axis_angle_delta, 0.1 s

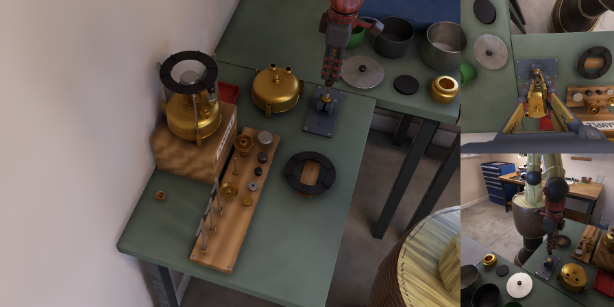R 577 -228 164, 0 0 -100, -43 90 0, 16. Camera 83 616 1162, 41 -40 -82, -71 -70 -2

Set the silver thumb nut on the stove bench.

position: -0.1 -0.1 0.8; rotation: 0.05 0.21 -0.98 0.1; gripper: 1.2
